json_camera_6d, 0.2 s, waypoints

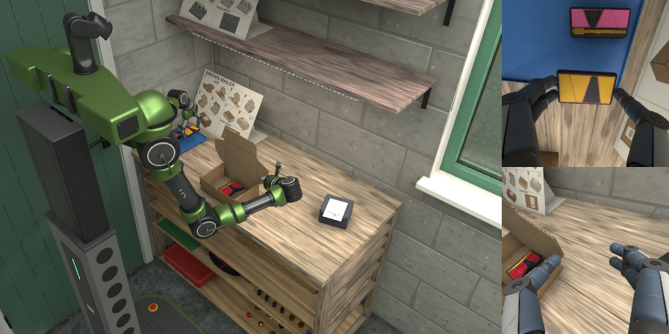R 110 51 1934, 15 -11 98, 98 11 -13, 72, tips 0 -46 146, 12 44 147, -12 44 147. L -305 -190 2359, -5 75 66, 67 -47 58, 82, tips 0 51 146, 12 -49 147, -12 -48 147. Camera 2274, 0 -78 -62
{"right": {"position": [0.110, 0.051, 1.934], "rotation": [0.091, -0.988, -0.124, 0.985, 0.108, -0.135], "gripper": 0.072, "thumb": [0.000, -0.046, 0.146], "index": [0.012, 0.044, 0.147], "middle": [-0.012, 0.044, 0.147]}, "left": {"position": [-0.305, -0.190, 2.359], "rotation": [-0.742, -0.470, 0.477, 0.668, -0.468, 0.579], "gripper": 0.082, "thumb": [0.000, 0.051, 0.146], "index": [0.012, -0.049, 0.147], "middle": [-0.012, -0.048, 0.147]}}

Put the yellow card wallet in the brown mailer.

{"right": {"position": [0.110, 0.051, 1.934], "rotation": [0.103, -0.988, -0.119, 0.984, 0.119, -0.133], "gripper": 0.072, "thumb": [0.000, -0.045, 0.146], "index": [0.012, 0.044, 0.147], "middle": [-0.012, 0.044, 0.147]}, "left": {"position": [-0.303, -0.186, 2.354], "rotation": [-0.718, -0.488, 0.495, 0.694, -0.454, 0.559], "gripper": 0.068, "thumb": [0.000, 0.043, 0.146], "index": [0.012, -0.044, 0.147], "middle": [-0.012, -0.042, 0.147]}}
